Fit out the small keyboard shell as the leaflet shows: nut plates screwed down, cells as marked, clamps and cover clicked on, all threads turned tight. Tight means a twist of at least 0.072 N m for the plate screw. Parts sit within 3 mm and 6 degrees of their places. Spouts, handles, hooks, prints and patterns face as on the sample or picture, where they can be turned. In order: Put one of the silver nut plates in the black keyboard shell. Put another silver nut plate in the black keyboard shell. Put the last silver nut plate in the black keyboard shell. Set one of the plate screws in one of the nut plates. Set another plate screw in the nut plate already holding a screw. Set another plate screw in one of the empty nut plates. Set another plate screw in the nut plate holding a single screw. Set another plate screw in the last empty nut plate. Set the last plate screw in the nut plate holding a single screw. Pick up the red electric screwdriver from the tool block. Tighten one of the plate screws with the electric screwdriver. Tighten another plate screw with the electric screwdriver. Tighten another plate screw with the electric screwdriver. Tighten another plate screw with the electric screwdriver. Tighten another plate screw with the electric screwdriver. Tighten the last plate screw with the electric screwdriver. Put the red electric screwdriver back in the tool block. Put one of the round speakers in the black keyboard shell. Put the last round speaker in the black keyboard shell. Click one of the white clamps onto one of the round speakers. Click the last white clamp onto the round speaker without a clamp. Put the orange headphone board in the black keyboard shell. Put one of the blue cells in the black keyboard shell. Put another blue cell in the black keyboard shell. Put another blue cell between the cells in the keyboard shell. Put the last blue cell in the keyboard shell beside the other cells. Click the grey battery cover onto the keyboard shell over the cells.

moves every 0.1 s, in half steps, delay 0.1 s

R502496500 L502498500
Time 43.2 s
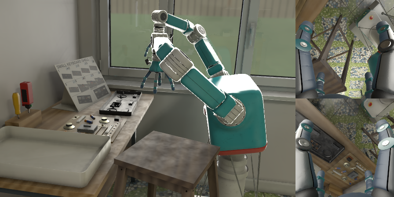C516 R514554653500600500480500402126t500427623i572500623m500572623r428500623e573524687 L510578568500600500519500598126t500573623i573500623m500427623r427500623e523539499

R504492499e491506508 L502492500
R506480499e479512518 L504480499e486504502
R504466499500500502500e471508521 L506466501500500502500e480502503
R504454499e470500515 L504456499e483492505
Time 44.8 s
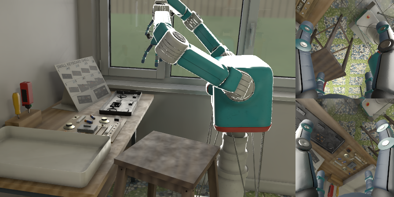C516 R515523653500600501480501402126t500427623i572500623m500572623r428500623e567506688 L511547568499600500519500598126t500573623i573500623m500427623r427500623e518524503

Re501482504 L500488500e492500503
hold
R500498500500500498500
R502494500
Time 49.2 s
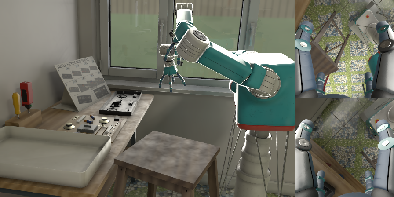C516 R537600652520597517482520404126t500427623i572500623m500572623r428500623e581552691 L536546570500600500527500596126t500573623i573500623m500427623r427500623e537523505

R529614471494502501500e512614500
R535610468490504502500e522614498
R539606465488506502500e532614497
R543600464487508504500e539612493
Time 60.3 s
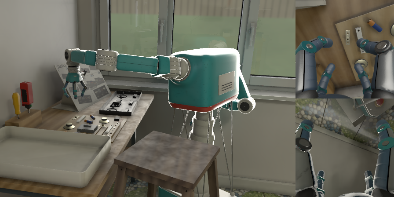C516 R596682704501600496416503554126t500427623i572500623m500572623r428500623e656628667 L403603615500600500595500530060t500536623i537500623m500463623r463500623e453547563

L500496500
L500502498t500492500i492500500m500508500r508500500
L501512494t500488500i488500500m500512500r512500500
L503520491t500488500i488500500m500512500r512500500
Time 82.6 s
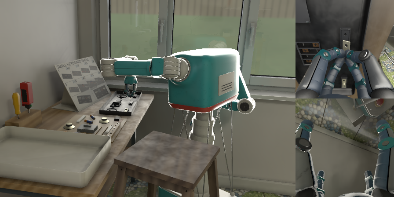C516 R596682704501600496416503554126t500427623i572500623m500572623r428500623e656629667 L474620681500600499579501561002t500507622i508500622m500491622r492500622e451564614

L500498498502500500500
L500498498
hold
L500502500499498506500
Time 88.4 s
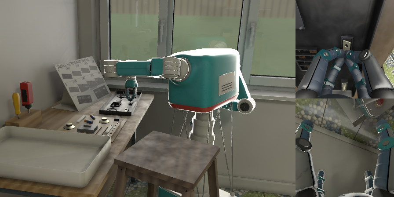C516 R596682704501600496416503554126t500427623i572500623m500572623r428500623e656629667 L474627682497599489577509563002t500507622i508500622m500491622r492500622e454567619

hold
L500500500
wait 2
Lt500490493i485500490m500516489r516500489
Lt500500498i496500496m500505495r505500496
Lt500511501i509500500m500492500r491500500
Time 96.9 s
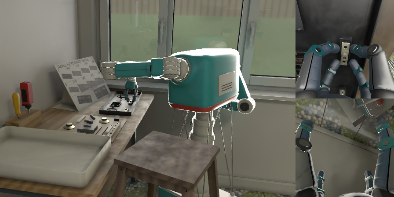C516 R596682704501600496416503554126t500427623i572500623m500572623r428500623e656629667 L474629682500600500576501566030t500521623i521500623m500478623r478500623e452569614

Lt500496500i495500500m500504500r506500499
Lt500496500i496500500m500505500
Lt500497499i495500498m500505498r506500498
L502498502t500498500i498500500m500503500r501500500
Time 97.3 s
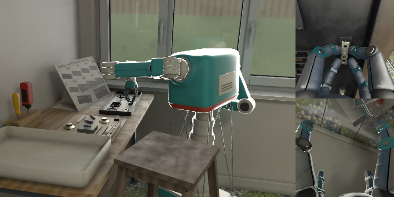C516 R596682704501600496416503554126t500427623i572500623m500572623r428500623e656629667 L474628682500600500575501566019t500516623i516500623m500484623r484500623e452568614

Lt500496498i493500497m500506497r506500497
L500498502t500500501i501500501m500500501r499500501
L500498502t500497499i494500498m500505498r506500498
Lt500502501i502500501m500497501r497500501
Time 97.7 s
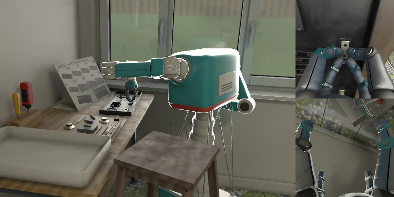C516 R596682704501600496416503554126t500427623i572500623m500572623r428500623e656629667 L474628682500600500575501566012t500513622i512500622m500488621r488500621e452568614

Li503500501m500498501r498500501
Lt500502501m500497502r496500502
Lr498500501
hold
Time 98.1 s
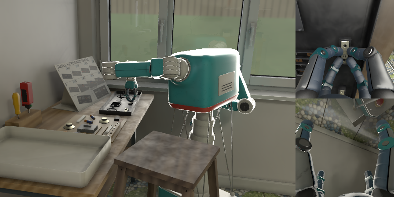C516 R596682704501600496416503554126t500427623i572500623m500572623r428500623e656629667 L474628682500600500575501566016t500515623i514500623m500485623r486500623e452568615

hold
L500486500
L500472498
L502460500
L502460500
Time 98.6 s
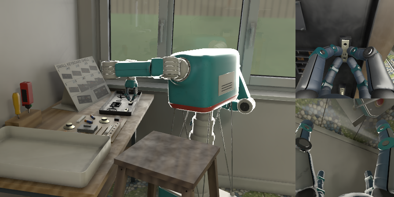C516 R596682704501600496416503554126t500427623i572500623m500572623r428500623e656629667 L474625682500600500575500566017t500515623i514500623m500485624r485500623e452566614

L500474502
L500490500
hold
hold
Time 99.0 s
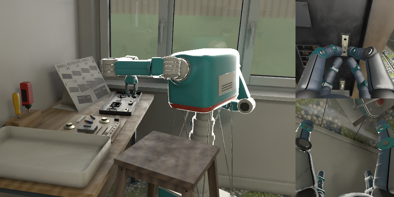C516 R596682704501600496416503554126t500427623i572500623m500572623r428500623e656629667 L474620682500600500575501566017t500515623i514500623m500485624r485500623e452564615

Lt500503502i504500502m500498501r496500502
Lt500517505i524500506m500484504r477500506
Lt500534506i546500504m500463505r447500501
Lt500543501i570500487m500458501r434500490
Lt500537496m500458495r441500480
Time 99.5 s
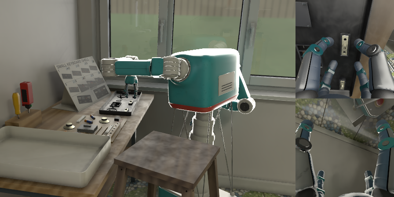C516 R596682704501600496416503554126t500427623i572500623m500572623r428500623e656629667 L474620682500600500575501566065t500540629i546500629m500462629r451500629e452564615

Lt500525494
Lt500514496
Li509500493
Lt500503499i507500495m500497499
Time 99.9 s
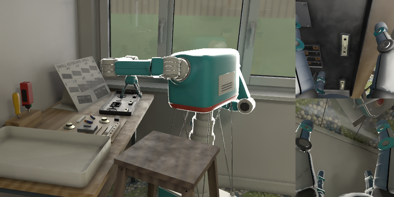C516 R596682704501600496416503554126t500427623i572500623m500572623r428500623e656629667 L474620682500600500575501566126t500573624i591500613m500429623r405500610e452564615

L500498490500498500500t500491500m500508500
L496498476500496500500t500487500m500512500r499500499
L491498461500492500500m500511499
L491498451500490500500t500492499m500510499
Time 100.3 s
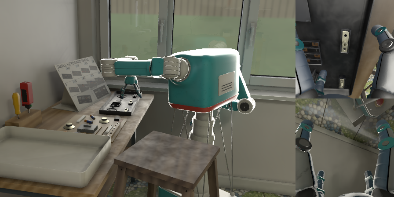C516 R596682704501600496416503554126t500427623i572500623m500572623r428500623e656629667 L474620679499600500574501567112t500563624i596500609m500438624r405500609e451564612

L490498443500490500500t500494500m500511500
L487500437500488500500t500494500m500512500
L486500431500488498500t500494500m500512500
L488500429500488498500t500493500m500512497
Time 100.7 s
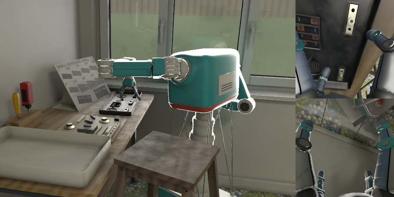C516 R596682704501600496416503554126t500427623i572500623m500572623r428500623e656629667 L471621666499600500568500573091t500555624i596500609m500451623r405500610e448564601

L487500427500486500500t500493500m500512493
L486500429500486500500t500492500m500513489
L486498429500488500500t500492498m500512491
L487500427498488500500t500492496m500511495
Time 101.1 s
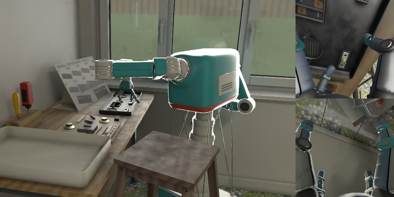C516 R596682704501600496416503554126t500427623i572500623m500572623r428500623e656629667 L468621649500600500560500580062t500544623i596500609m500469613r405500610e448561580

L487500427498486500500t500491493m500511498
L486500429500486500500t500489490m500512499
L486500429500488500500t500488492m500506500
L486500429500488500500t500491495m500505500
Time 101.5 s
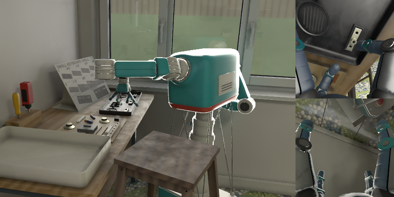C516 R596682704501600496416503554126t500427623i572500623m500572623r428500623e656629667 L465622635499600500552500585040t500532614i596500609m500480611r405500610e450558568

L486500429500486500500t500493498
L486498429500486498500t500495499
L486498429500488498500t500495500
L486500429500488500500t500494500
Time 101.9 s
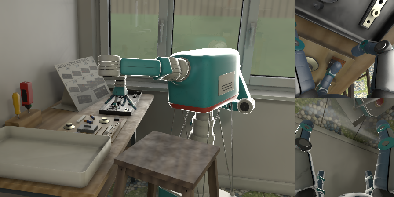C516 R596682704501600496416503554126t500427623i572500623m500572623r428500623e656629667 L462622620500600500544500590027t500523611i596500609m500483611r405500610e457552552

L488500429500486500500t500495500
L487500427500486500500t500500499m500501499
L485500427500488500500t500499498m500505497r500500499
L486500429500488500500t500498500m500501500r499500499
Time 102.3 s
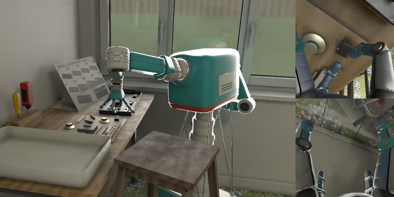C516 R596682704501600496416503554126t500427623i572500623m500572623r428500623e656629667 L459622604500600500535500594023t500519611i596500609m500483611r405500610e467542540

L486500429500486500500t500497499m500504498r499500499
L485500427498486500500t500495498i497500502m500507496r501500500
L485500427498486500500t500499501i500500499m500498501r497500497
L486500429500488500500t500501502i501500499r497500497
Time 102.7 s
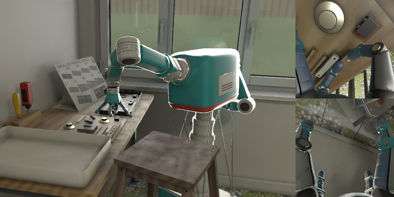C516 R596682704501600496416503554126t500427623i572500623m500572623r428500623e656629667 L456623589500600499525500597013t500515609i594500610m500489608r408500612e478533533

L486500429500488500500r498500498e542474483
L485500427500486500500r498500498
L486500429500486500500r498500498
L488500429498488500500
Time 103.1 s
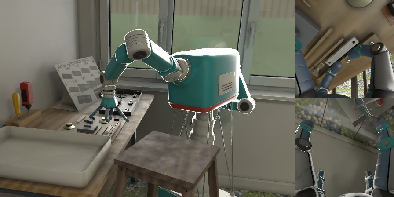C516 R596682704501600496416503554126t500427623i572500623m500572623r428500623e656629667 L453623573500600500515500599020t500517611i596500608m500484611r409500613e487526529

L486500431498488500500
L486500433500488500500
L487500437500488500500
L490500445500490500500
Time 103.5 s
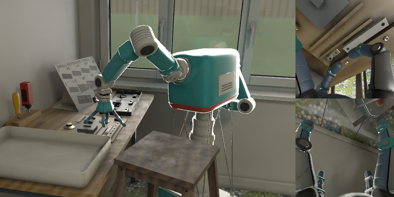C516 R596682704501600496416503554126t500427623i572500623m500572623r428500623e656629667 L450624557500600500505500600020t500517611i596500608m500484611r410500614e494522528

L492500455500492500500
L494500465498494500500
L496498476
L498498490500498500500
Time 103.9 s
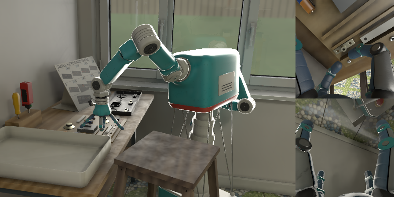C516 R596682704501600496416503554126t500427623i572500623m500572623r428500623e656629667 L448624549500600499501501600020t500517611i596500609m500484611r410500614e495521528

hold
hold
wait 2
L500514502
L501530504
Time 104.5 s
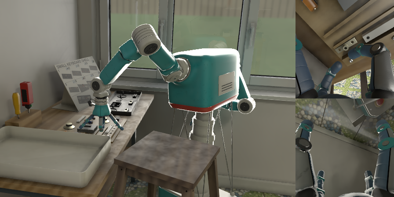C516 R596682704501600496416503554126t500427623i572500623m500572623r428500623e656629667 L448624549500600500500500600020t500517611i596500609m500484611r410500614e495521528

L501536504
L500530502500500502500
L502522500
L502516500
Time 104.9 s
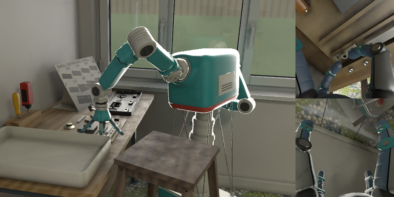C516 R596682704501600496416503554126t500427623i572500623m500572623r428500623e656629667 L448631549500600500500500600020t500517611i596500609m500484611r410500614e491524529

L500508500
hold
hold
hold
Lt500495500m500505500r494500495
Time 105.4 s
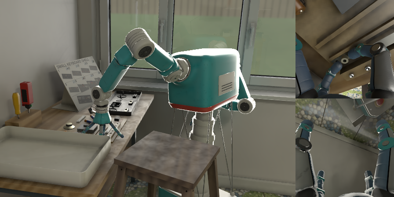C516 R596682704501600496416503554126t500427623i572500623m500572623r428500623e656629667 L448634549500600500500500600020t500517611i596500609m500484611r410500614e489525529

hold
Lt500495500m500505500
Lt500495500m500505500
Lt500495500m500505500
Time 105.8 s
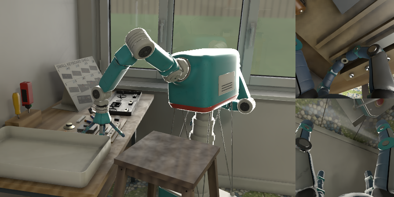C516 R596682704501600496416503554126t500427623i572500623m500572623r428500623e656629667 L448634549500600500500500600010t500512611i596500609m500488611r405500609e489525529

Lt500499498m500503498
Lt500497496i497500503m500507494r502500501
Lt500494494i495500504m500510491r505500504
Li495500504r505500504
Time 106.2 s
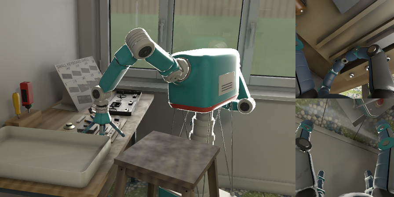C516 R596682704501600496416503554126t500427623i572500623m500572623r428500623e656629667 L448634549500600500500500600007t500511611i594500611m500490610r407500611e489525529

Li495500504m500510494r505500504
Li495500504r505500504
Li495500504r506500504
Li494500504m500510493r506500504
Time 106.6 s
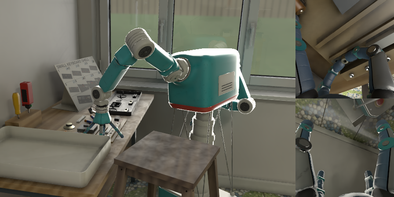C516 R596682704501600496416503554126t500427623i572500623m500572623r428500623e656629667 L448634549500600500500500600007t500511611i589500615m500490611r411500615e489525529

L500490500i495500503r506500504
L500478500r506500503
L500462500i496500503r505500503e525490492
L500450502i495500502r504500502
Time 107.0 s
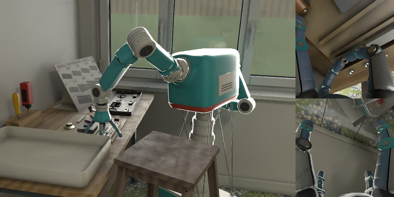C516 R596682704501600496416503554126t500427623i572500623m500572623r428500623e656629667 L448629549500600500500500600007t500511611i583500618m500490611r419500620e492523528

L504448522i497500502r504500502
L510454559
L516470591i498500501
L520486604500498498500i500500499r502500501
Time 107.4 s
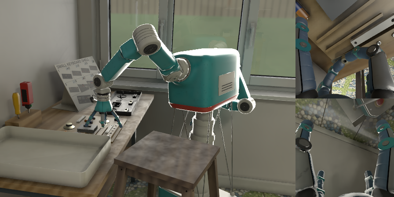C516 R596682704501600496416503554126t500427623i572500623m500572623r428500623e656629667 L450621558499600500500500600007t500511611i581500620m500490611r423500621e496521528

L521498610
L519500612502498500500i499500500
L519500612i496500502
L521500612500496500500
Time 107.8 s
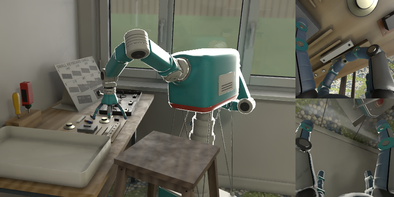C516 R596682704501600496416503554126t500427623i572500623m500572623r428500623e656629667 L454621581500600500499500600007t500511611i579500620m500490611r424500622e487526530

L521500612
L519500612
L521500612502498500500
L521500612e423570580
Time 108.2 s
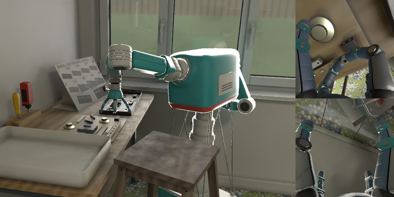C516 R596682704501600496416503554126t500427623i572500623m500572623r428500623e656629667 L458621606500600499497501600007t500511611i576500622m500490611r424500622e470540538

L521498612500498500500
L521498612500498500500
L521500610
L521500610
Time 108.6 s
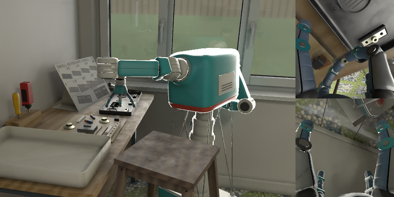C516 R596682704501600496416503554126t500427623i572500623m500572623r428500623e656629667 L463621630500600500496500600007t500511611i576500622m500490611r424500622e454555557

L521500612500498500500
L521500610
L521500610500498502500
L523500610e502514615
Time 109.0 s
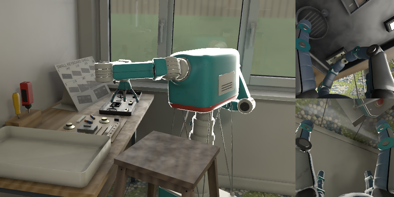C516 R596682704501600496416503554126t500427623i572500623m500572623r428500623e656629667 L467622654500600499494501600007t500511611i576500622m500490611r424500622e448564582

L523500610502498500500
L521498610502498500500
L521500610
L521500612500498502500
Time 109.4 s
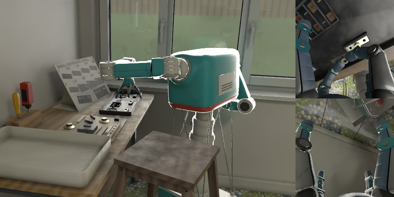C516 R596682704501600496416503554126t500427623i572500623m500572623r428500623e656629667 L471622679500600500493500600007t500511611i576500622m500490611r424500622e450567607

L521500610
L521498610
L521498608502498500500
L518500604
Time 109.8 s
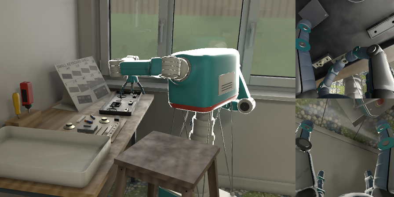C516 R596682704501600496416503554126t500427623i572500623m500572623r428500623e656629667 L476623703500600499492501600007t500511611i576500622m500490611r424500622e460568630

L515500589
L511498565500498502500
L506498537
L502498514
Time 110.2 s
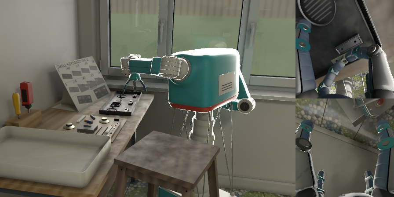C516 R596682704501600496416503554126t500427623i572500623m500572623r428500623e656629667 L479623720500600499491501600007t500511611i576500622m500490611r424500622e474567648

hold
L500496500
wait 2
L502516500
L502532500
